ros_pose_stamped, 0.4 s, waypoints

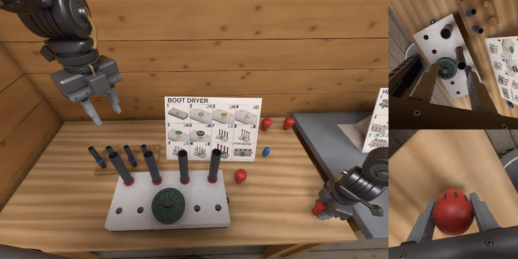R 409 -423 40, -1 0 -100, -97 24 1, 50. L 409 267 424, 0 1 -100, 87 -49 0, 44. Base. Camera 130 11 697, 68 10 -73, 14 -99 0
right_pose: {position: {x: 0.4087, y: -0.4227, z: 0.0403}, orientation: {x: 0.617, y: -0.787, z: -0.004, w: 0.002}}
right_gripper: {position: 0.0500}
left_pose: {position: {x: 0.4094, y: 0.2674, z: 0.4239}, orientation: {x: -0.863, y: -0.505, z: -0.004, w: 0.002}}
left_gripper: {position: 0.0442}
base: {forward: 0.0000, left: 0.0000, turn_left: 0.000}

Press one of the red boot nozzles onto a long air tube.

right_pose: {position: {x: 0.4090, y: -0.4228, z: 0.0403}, orientation: {x: 0.617, y: -0.787, z: -0.004, w: 0.001}}
right_gripper: {position: 0.0366}
left_pose: {position: {x: 0.4096, y: 0.2674, z: 0.4239}, orientation: {x: -0.863, y: -0.506, z: -0.004, w: 0.002}}
